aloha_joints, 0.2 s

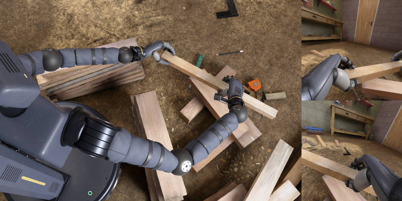R joints 13 51 4 59 100 -49 -36, 565 -544 339, 30 42 -86, 95 -11 28, 35, tips 15 21 124, 21 71 125, 4 69 125, -12 67 122, -28 68 109. L joints 49 -11 -75 45 -12 -9 109, 603 -275 341, 9 -78 -62, -94 14 -31, 35, tips 16 -20 125, 22 -69 125, 4 -71 126, -12 -69 122, -27 -68 109. Torso joints 211. Camera -72 -447 1575, 33 13 -93, 39 -92 1
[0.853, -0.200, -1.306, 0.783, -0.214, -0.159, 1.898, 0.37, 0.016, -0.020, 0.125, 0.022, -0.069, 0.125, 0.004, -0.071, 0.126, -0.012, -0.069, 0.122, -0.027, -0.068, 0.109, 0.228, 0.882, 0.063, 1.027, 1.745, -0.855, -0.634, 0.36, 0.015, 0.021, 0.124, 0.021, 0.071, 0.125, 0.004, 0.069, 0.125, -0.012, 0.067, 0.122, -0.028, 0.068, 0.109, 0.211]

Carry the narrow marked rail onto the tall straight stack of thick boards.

[0.846, -0.210, -1.297, 0.762, -0.227, -0.149, 1.899, 0.21, 0.018, -0.053, 0.114, 0.020, -0.054, 0.121, 0.005, -0.058, 0.122, -0.012, -0.062, 0.120, -0.027, -0.066, 0.109, 0.229, 0.873, 0.067, 1.017, 1.748, -0.853, -0.655, 0.20, 0.014, 0.053, 0.113, 0.020, 0.053, 0.120, 0.004, 0.061, 0.122, -0.013, 0.063, 0.120, -0.028, 0.065, 0.109, 0.235]
